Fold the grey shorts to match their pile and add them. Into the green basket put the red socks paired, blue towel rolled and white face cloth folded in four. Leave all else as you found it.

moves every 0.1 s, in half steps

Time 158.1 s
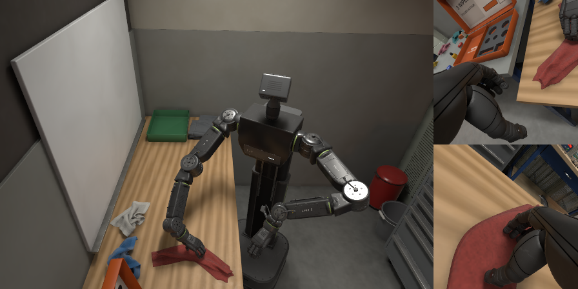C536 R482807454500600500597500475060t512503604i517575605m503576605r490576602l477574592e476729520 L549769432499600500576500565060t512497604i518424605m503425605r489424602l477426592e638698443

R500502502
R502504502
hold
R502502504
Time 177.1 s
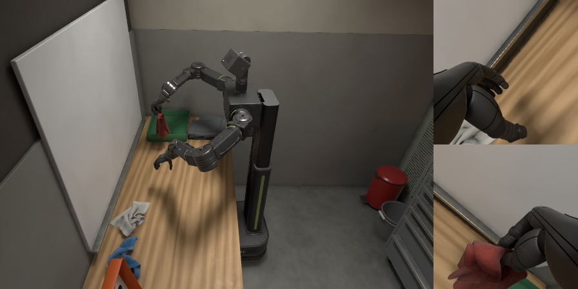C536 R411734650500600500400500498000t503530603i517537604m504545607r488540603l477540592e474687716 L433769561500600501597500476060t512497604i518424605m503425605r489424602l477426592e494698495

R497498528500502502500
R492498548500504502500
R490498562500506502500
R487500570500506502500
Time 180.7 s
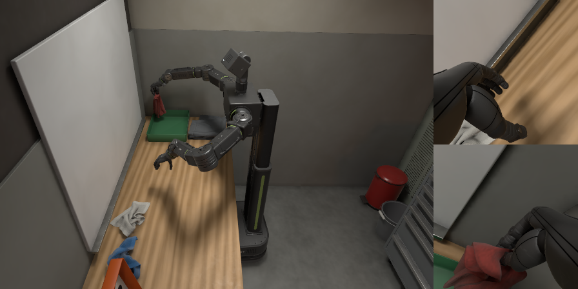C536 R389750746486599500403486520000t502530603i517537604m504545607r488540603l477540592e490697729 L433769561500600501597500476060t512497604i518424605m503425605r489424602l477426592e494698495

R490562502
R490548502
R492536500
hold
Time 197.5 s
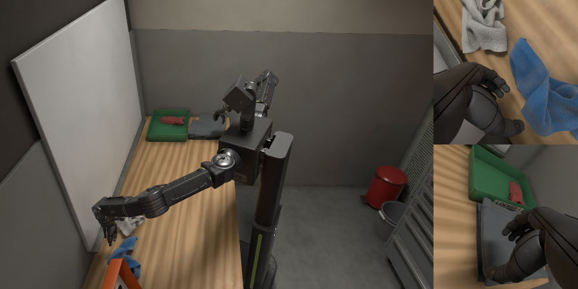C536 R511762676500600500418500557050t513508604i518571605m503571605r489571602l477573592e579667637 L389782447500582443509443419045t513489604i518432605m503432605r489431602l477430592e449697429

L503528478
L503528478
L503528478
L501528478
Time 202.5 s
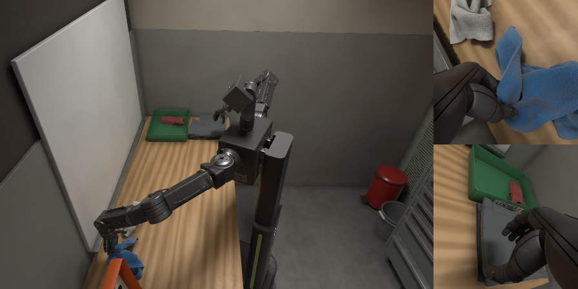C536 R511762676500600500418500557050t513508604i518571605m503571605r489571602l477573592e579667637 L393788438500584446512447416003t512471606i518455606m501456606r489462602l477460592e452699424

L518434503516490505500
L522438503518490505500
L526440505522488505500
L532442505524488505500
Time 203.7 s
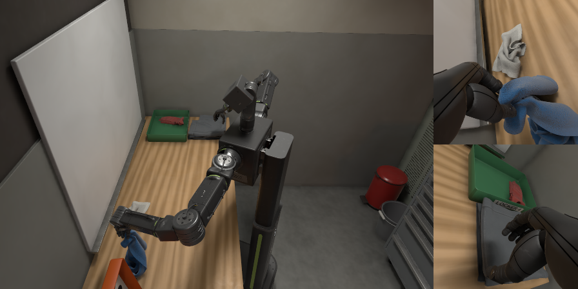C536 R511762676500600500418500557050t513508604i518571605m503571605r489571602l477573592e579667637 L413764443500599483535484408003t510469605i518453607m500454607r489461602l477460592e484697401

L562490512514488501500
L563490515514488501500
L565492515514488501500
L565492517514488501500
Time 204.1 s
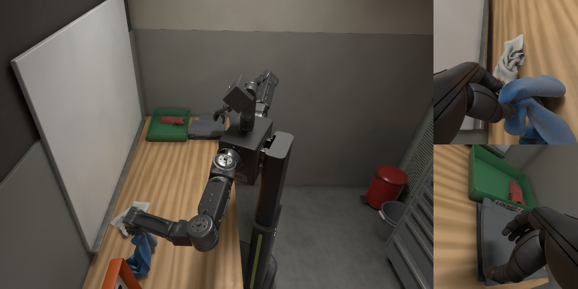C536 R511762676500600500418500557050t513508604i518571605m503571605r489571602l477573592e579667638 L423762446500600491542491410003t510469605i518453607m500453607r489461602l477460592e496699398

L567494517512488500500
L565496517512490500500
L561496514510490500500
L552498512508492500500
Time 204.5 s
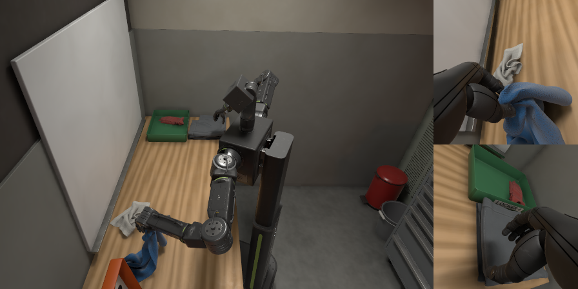C536 R511762676500600500418500557050t513508604i518571605m503571605r489571602l477573592e579668638 L434761449500600497548498412003t510469605i518453607m500453607r489461602l477460592e507700396

L540498508506494500500
L524498505
hold
L504500500502500498500
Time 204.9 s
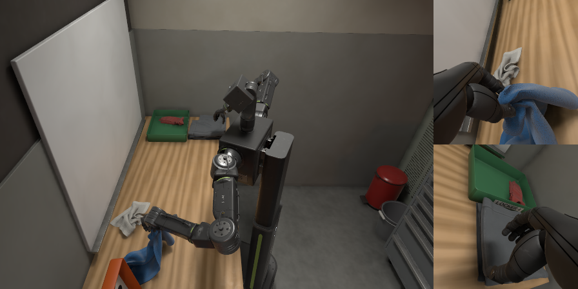C536 R511762676500600500418500557050t513508604i518571605m503571605r489571602l477573592e579668638 L439761450500600500550500414003t509468605i518453607m500453607r489461602l477460592e512700396

hold
hold
hold
hold
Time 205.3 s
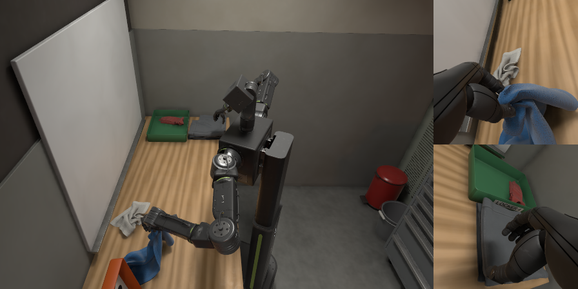C536 R511762676500600500418500557050t513508604i518571605m503571605r489571602l477573592e579668638 L439761450501600500550500414003t509468605i518453607m500453607r489461602l477460592e512700396

hold
hold
hold
hold
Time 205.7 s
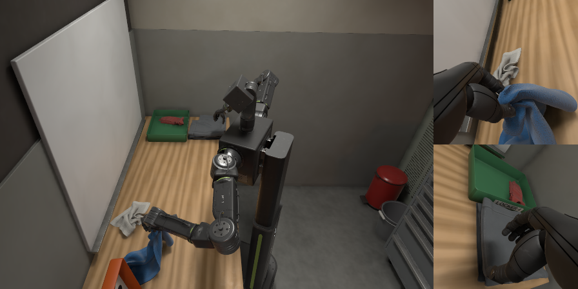C536 R511762676500600500418500557050t513508604i518571605m503571605r489571602l477573592e579668638 L439761450501600500550500414003t509468605i518453607m500453607r489461602l477460592e512700396

hold
hold
hold
hold
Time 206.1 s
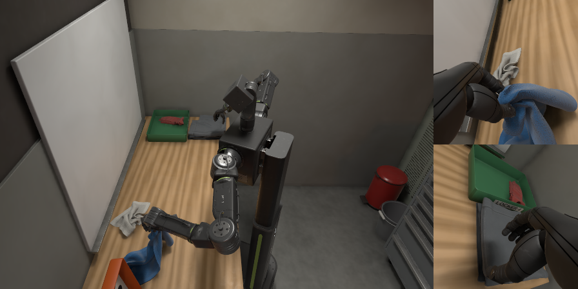C536 R511762676500600500418500557050t513508604i518571605m503571605r489571602l477573592e579668638 L439761450501600500550500414003t509468605i518453607m500453607r489461602l477460592e512700396

hold
hold
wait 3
R502494498 L500494498
R502480498e498480500 L500480498e502488500
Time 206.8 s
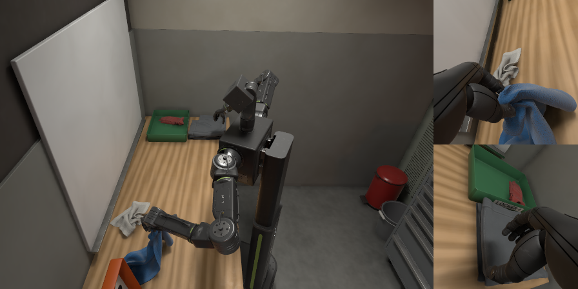C536 R511761676500600500418500557050t513508604i518571605m503571605r489571602l477573592e579667637 L439761450501600500550500414003t509468605i518453607m500453607r489461602l477460592e512700396

R502462500e498462500 L500464500e502468500
R502444500e496444500 L502446500e502450500
R502434500e494432498 L502434500e504442500
R502430498e492428496 L502430498e504442500
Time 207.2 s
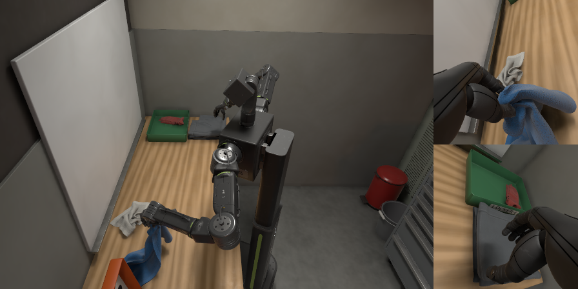C536 R511752676500600500418500557050t513508604i518571605m503571605r489571602l477573592e578659637 L439752450500600500550500414003t509468605i518453607m500453607r489461602l477460592e512694396

R500436498e496436498 L502436498e504444500
R500442498e498444500 L502444498e502444500
R500446500e500448502 L502446500e500444500
R502446500e502448500 L502446500e500444500
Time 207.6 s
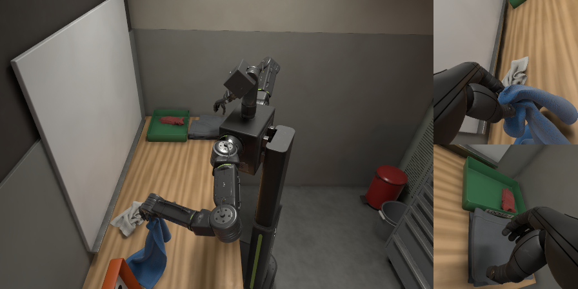C536 R511742676500600500418500557050t513508604i518571605m503571605r489571602l477573592e577648637 L439742450500600500550500414003t509468605i518453607m500453607r489461602l477460592e513684396

R502452500e504454502 L502450500e500448500
R502464498e508468504 L502464500e498454500
hold
hold
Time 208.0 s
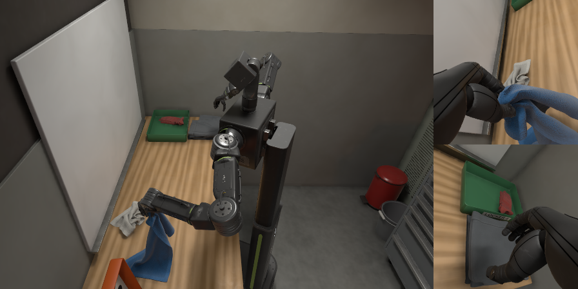C536 R511737676500600500418500557050t513508604i518571605m503571605r489571602l477573592e578642638 L439737450501600500550500414003t509468605i518453607m500453607r489461602l477460592e512676396

L500498498
hold
hold
hold
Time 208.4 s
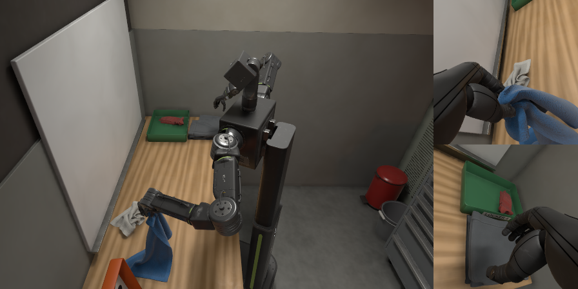C536 R511737676500600500418500557050t513508604i518571605m503571605r489571602l477573592e578642638 L438737450501600500550500414003t509468605i518453607m500453607r489461602l477460592e512676396

R502498500
hold
L500498500
L498498500 B500498502
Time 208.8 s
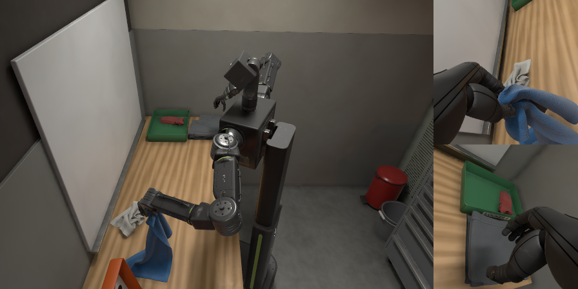C536 R511737676500600500418500557050t513508604i518571605m503571605r489571602l477573592e578642638 L438736450501600500550500414003t509468605i518453607m500453607r489461602l477460592e512676396

L494498500 B499497503
L492498502500502502500 B499496504
L490498502 B498496505
L486498501500504500500 B498494507
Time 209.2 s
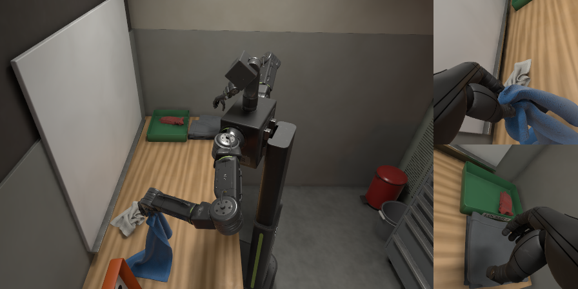C536 R510737677500600500417500556050t513508604i518571605m503571605r489571602l477573592e578642639 L439736450500600500551500414003t509468605i518453607m500453607r489461602l477460592e513676397

L482500501502504500500 B498493508
L480500501502504500500 B498492509
L476500503500504500500 B497491510
L474498503500506500500 B497490511
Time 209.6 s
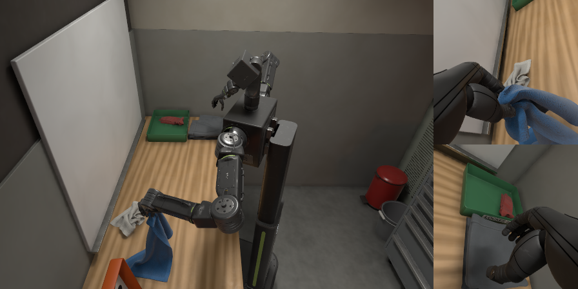C536 R508737679500600500416500554050t513508604i518571605m503571605r489571602l477573592e577642642 L439737450501600500551500414003t509468605i518453607m500453607r489461602l477460592e514676399

L472496503500506502500 B496489512
L470498503500506502500 B496489513
L466498503500506502500 B496488514
L464498503500506500500 B496487514
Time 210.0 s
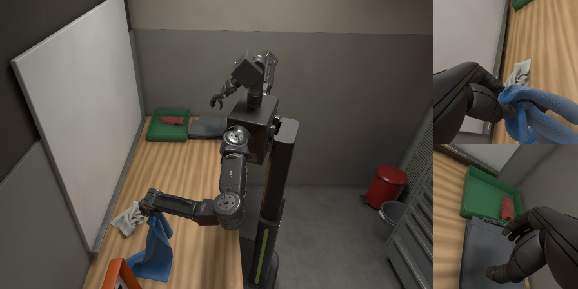C536 R505737681500600500414500551050t513508604i518571605m503571605r489571602l477573592e575642647 L439736450500600500551500414003t509468605i518453607m500453607r489461602l477460592e515675401

L462498502500508500500 B496486515
L460498504500508500500 B496485516
L460498504500508500500 B496485517
L458498506500508500500 B495484517
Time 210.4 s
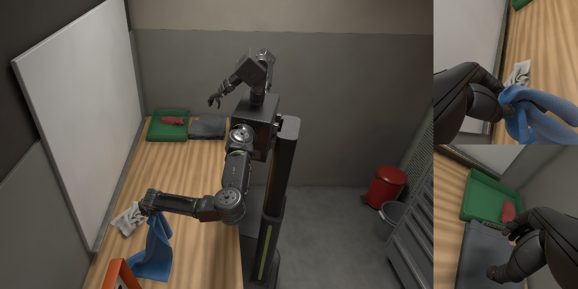C536 R501737684500600500411500546050t513508604i518571605m503571605r489571602l477573592e573642653 L439736450501600500551500414003t509468605i518453607m500453607r489461602l477460592e516674405

L456498504500508502500 B495484518
L454498504500508502500 B495484518
L454498504500508502500 B495484519
L452500504500510500500 B495483519
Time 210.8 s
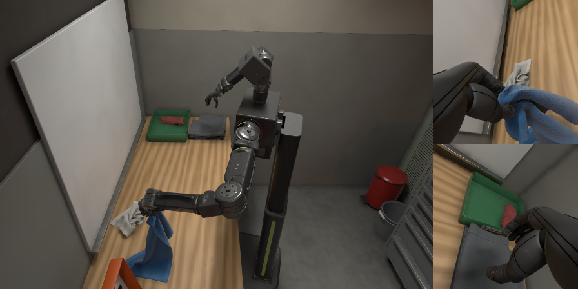C536 R497737686500600500409500542050t513508604i518571605m503571605r489571602l477573592e571642659 L439736450500600500551500414003t509468605i518453607m500453607r489461602l477460592e517672410

L452500504500510500500 B495483519
L452498506500510500500 B495483519
L452498506500510502500 B494483519
L452498506500510502500 B494482519
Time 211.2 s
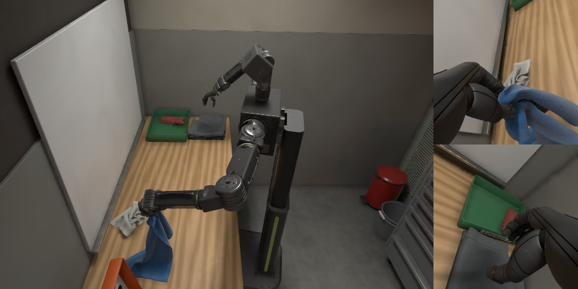C536 R492737688500600500407500537050t513508604i518571605m503571605r489571602l477573592e567642665 L439737450500600500550500414003t509468605i518453607m500453607r489461602l477460592e518670416

L454498506500508502500 B495483519
L454498506500508500500 B495483519
L452498504500508500500 B495483519
L452498504500510500500 B495483518
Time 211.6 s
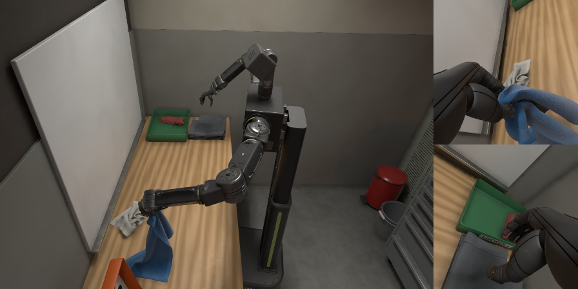C536 R488737691500600500405500531050t513508604i518571605m503571605r489571602l477573592e564642672 L439736450501600500551500414003t509468605i518453607m500453607r489461602l477460592e518669423

L456498504500510502500 B495484517
Re500502500 L458498506500508502500e445492526 B495485517
L458498504500508502500 B496485517
L460498502500508500500 B496486516
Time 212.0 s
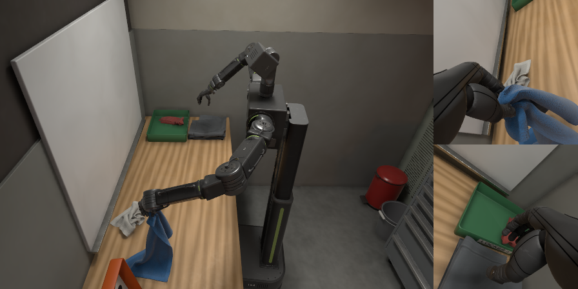C536 R484737692500600500404500527050t513508604i518571605m503571605r489571602l477573592e561642677 L439736451500600500550500414003t509468605i518453607m500453607r489461602l477460592e518668431

L460500502500508500500 B496486515
L462500504500506500500 B496487514
L468498505500506502500 B496488514
L470498505500506502500 B496489513
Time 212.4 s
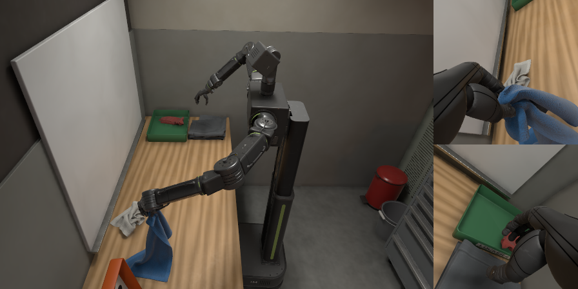C536 R480737694500600500403500523050t513508604i518571605m503571605r489571602l477573592e558642682 L438736451500600500550500414003t509468605i518453607m500453607r489461602l477460592e517668438

L472498503500506502500 B497490512
L474498501500506500500 B497490510
L476500501 B497491509
L478500503500504500500 B497492509
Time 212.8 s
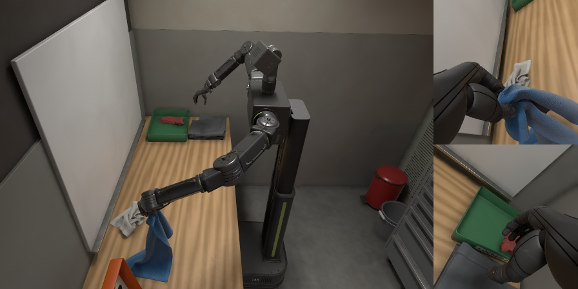C536 R477737695500600500402500520050t513508604i518571605m503571605r489571602l477573592e555642685 L438736451500600500550500413003t509468605i518453607m500453607r489461602l477460592e516669444

L482498503 B498494508
L486498501 B499494506
L488498500500502500500 B499495505
L492498500 B499496504
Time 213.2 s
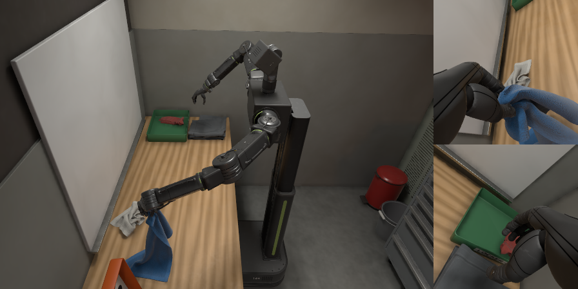C536 R476737695500600500402500518050t513508604i518571605m503571605r489571602l477573592e554642687 L438736451500600500550500414003t509468605i518453607m500453607r489461602l477460592e515671448

L494498502 B499498503
hold
hold
L502500498
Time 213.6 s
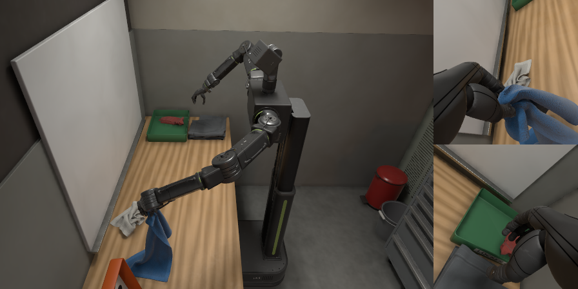C536 R475737695500600500402500518050t513508604i518571605m503571605r489571602l477573592e553642688 L438736451500600500550500414003t509468605i518453607m500453607r489461602l477460592e515671449

hold
L502498500500502500500
hold
hold
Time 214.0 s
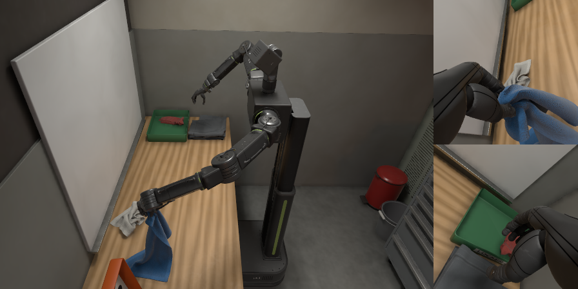C536 R475737695500600500402500518050t513508604i518571605m503571605r489571602l477573592e553642688 L438736451500600500550500413003t509468605i518453607m500453607r489461602l477460592e514671449

hold
hold
hold
hold
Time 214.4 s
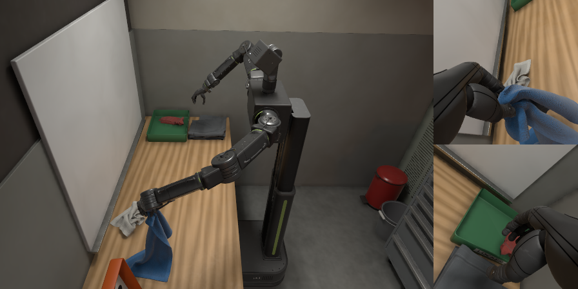C536 R475737695500600500402500518050t513508604i518571605m503571605r489571602l477573592e553642688 L438736451500600500550500413003t509468605i518453607m500453607r489461602l477460592e514671449

L506482504502504500500
L510464506506506500500
L516440513508512502500
L519424517512514502500
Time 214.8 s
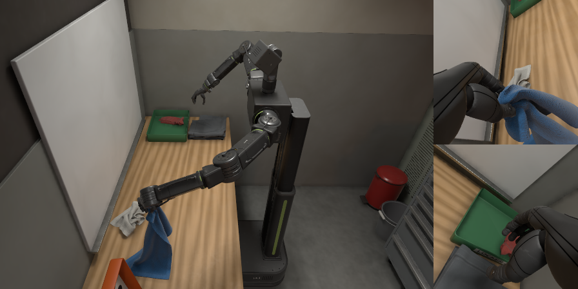C536 R475737695500600500402500518050t513508604i518571605m503571605r489571602l477573592e553642688 L439730452500600503546503411003t510468605i518453607m500453607r489461602l477460592e516669448

L521416521512516502500t509458474
L521416523514518503500
L521420527514518503500
L519428531514518501500
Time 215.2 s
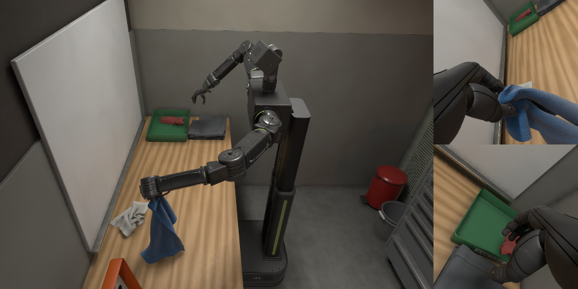C536 R475737695500600500402500518050t513508604i518571605m503571605r489571602l477573592e553642688 L442717457499599510537510407003t510468605i518452607m500452608r489461602l477460592e519665446

L519436533512518500500
L521446535512518500500
L521456537512516502500
L522466539512514502500
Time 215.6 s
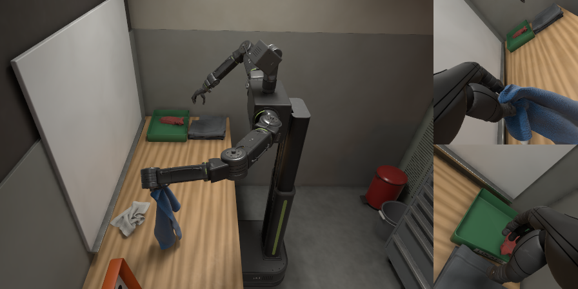C536 R475737695500600500402500518050t513508604i518571605m503571605r489571602l477573592e553642688 L445708463499599517527516405003t511467605i518452607m500452608r489461602l477460592e521663445

L522472541510514504500
L522474545510514504500
L520474549510514504500
L520476553510512502500
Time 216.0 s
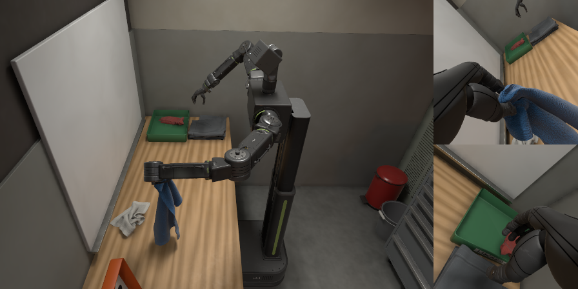C536 R475737695500600500402500518050t513508604i518571605m503571605r489571602l477573592e553642688 L448704471498598522519522404003t511467605i519451607m500452608r489461602l477460592e523663443

L520476555510512504500
L522478559508512504500
L522478563508514504500e506494498
L521480565510514504500e502492500
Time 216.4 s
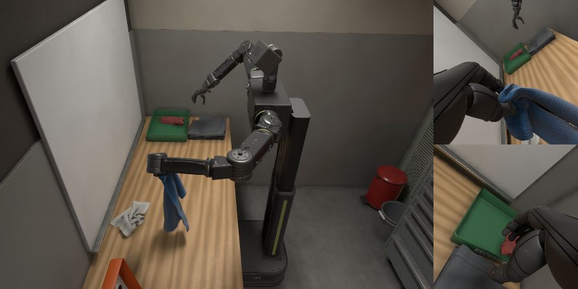C536 R475737695500600500402500518050t513508604i518571605m503571605r489571602l477573592e553642688 L451700481498597526511526404003t511467605i519451607m500452608r489461602l477460592e525663442

L521482569510514504500
L521482571510512504500m505517491
L521484575510512502500
L521484577510512502500
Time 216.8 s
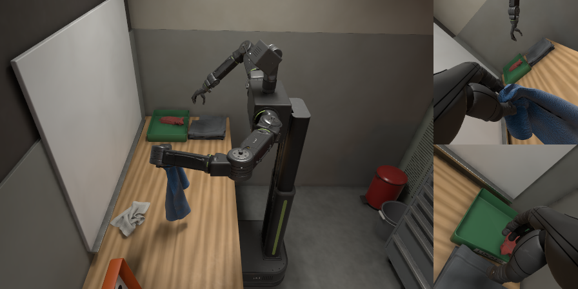C536 R475737695500600500402500518050t513508604i518571605m503571605r489571602l477573592e553642688 L454697493498595531504531405003t512466605i519451607m500452608r489461602l477460592e525662442

L521486581508514504500
L521486583508514504500e484496509
L521488587510514504500i496531485e482494511
L521490589510512504500e479492513
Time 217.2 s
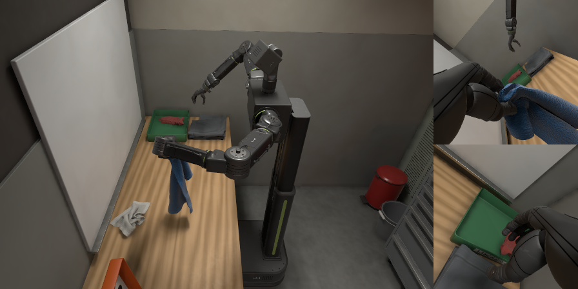C536 R475737695500600500402500518050t513508604i518571605m503571605r489571602l477573592e553642688 L457695508498593536495535407003t512466605i519450607m500452608r489461602l477460592e523661444

L522492591510512504500e471502517
L522494593508514504500e471512517
L520494591508512504500e467526519
L519496585508512504500
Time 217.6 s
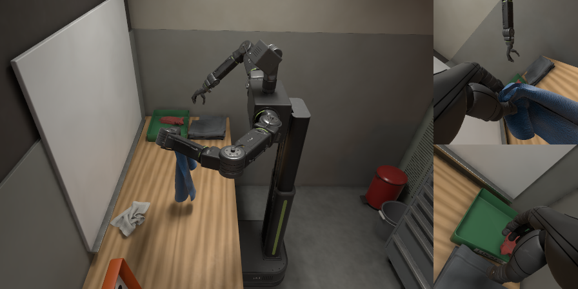C536 R475737695500600500402500518050t513508604i518571605m503571605r489571602l477573592e553642688 L460694524499592539488539409002t513466605i519451607m500452608r489461602l477460592e519662446

L515498569508508502500
L512498553506506502500
L509498530
hold
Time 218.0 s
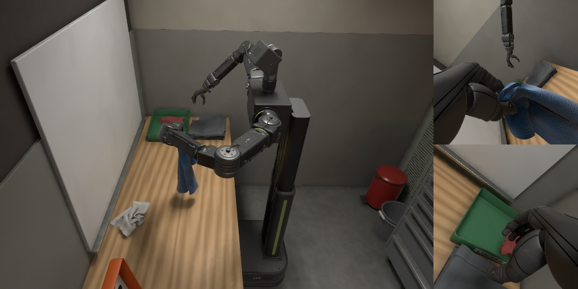C536 R475737695500600500402500518050t513508604i518571605m503571605r489571602l477573592e553642688 L461694533499591542484541410002t513466605i519450607m500452608r489461602l477460592e515665449

L504498502502502500500
hold
hold
hold
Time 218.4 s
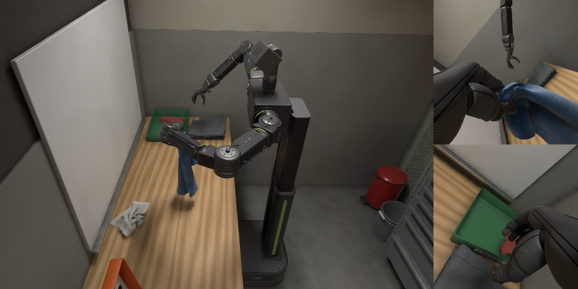C536 R475737695500600500402500518050t513508604i518571605m503571605r489571602l477573592e553642688 L462694533500591542484541411002t513466605i519450607m500452608r489461602l477460592e514665449

hold
hold
L502498496
hold
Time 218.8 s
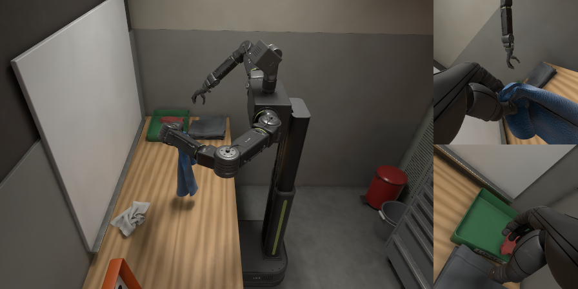C536 R475737695500600500402500518050t513508604i518571605m503571605r489571602l477573592e553642688 L462694533500591542484541411002t513466605i519450607m500452608r489461602l477460592e514665449

hold
hold
L504500498
hold
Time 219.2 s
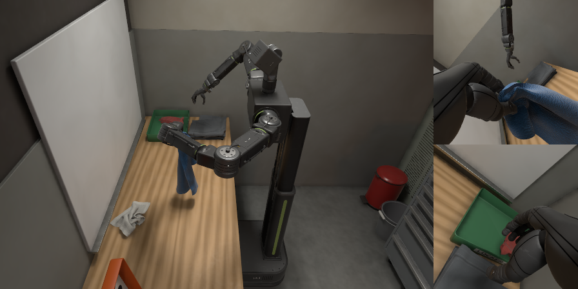C536 R475737695500600500402500518050t513508604i518571605m503571605r489571602l477573592e553642688 L462694533500591542484541411002t513466605i519450607m500452608r489461602l477460592e514665449

hold
hold
hold
R506502496498502502500
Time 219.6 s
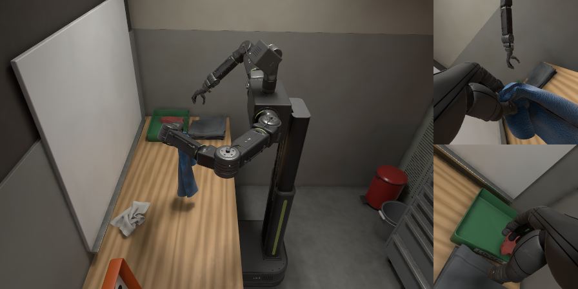C536 R475737695500600500402500518050t513508604i518571605m503571605r489571602l477573592e553642688 L462694532500591542484541411002t513466605i519450607m500452608r489461602l477460592e514665449

R508506494494504502500e512516506
R510512488488506504500e526534513 L502498498
R509518480482506505500e529544515
R505526464476504507500e531558517
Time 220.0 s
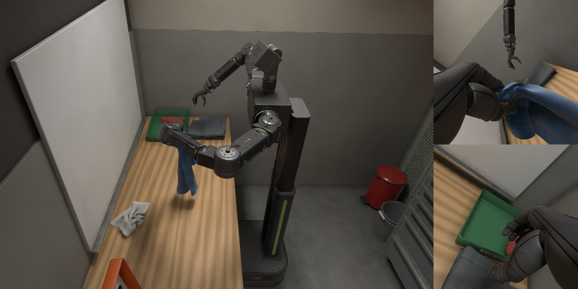C536 R476739693498600492402499521050t513508604i518571605m503571605r489571602l477573592e557646689 L462694532500591542484542411002t513466605i519450607m500452608r489461602l477460592e514665449

R496532444470500507500e525572517
R483536419466496509500e517588517
R466532393462488508500e503596514
R451522366460480510500e484596511
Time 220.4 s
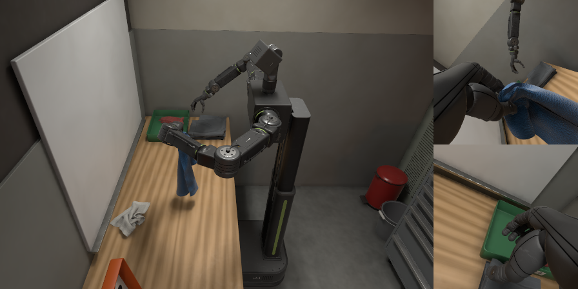C536 R473745679494596472402499518050t513508604i518571605m503571605r489571602l477573592e560659692 L462694533500591542483541411002t513466605i519450607m500452608r489461602l477460592e514665449

R438508345461472512500
R433490333463464515500
R433474329467460515500e434572491
R439458333473458517500e422550487
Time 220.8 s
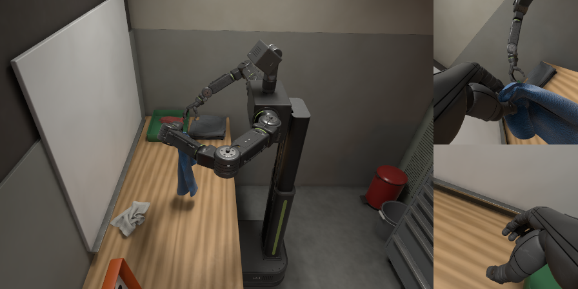C536 R462744651495587452400493498050t513508604i518571605m503571605r489571602l477573592e553674692 L461694532500591542484541410002t513466605i519450607m500452608r489461602l477460592e514665449

R446448346479458517500e423528485
R457444364485460517500e423512483
R468448389489464514500e433504483
R477456415494472512500e447496486
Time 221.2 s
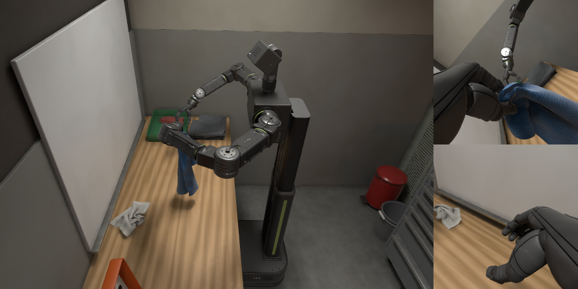C536 R454735628499583444404484477050t513508604i518571605m503571605r489571602l477573592e541677689 L461694532500591542484541411002t513466605i519450607m500452608r489461602l477460592e514665449

R486468441496480508500
R495480468
R501490486
hold
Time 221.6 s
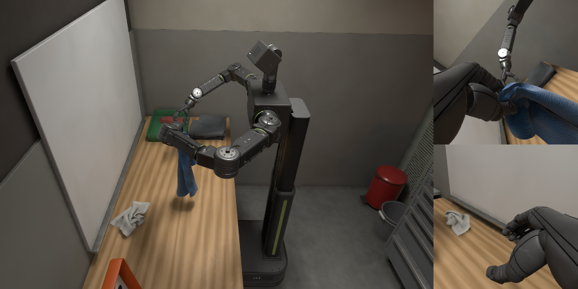C536 R453732623501582443406481471050t513508604i518571605m503571605r489571602l477573592e536677688 L462694532500591542484542411002t513466605i519450607m500452608r489461602l477460592e514665449

hold
hold
hold
hold
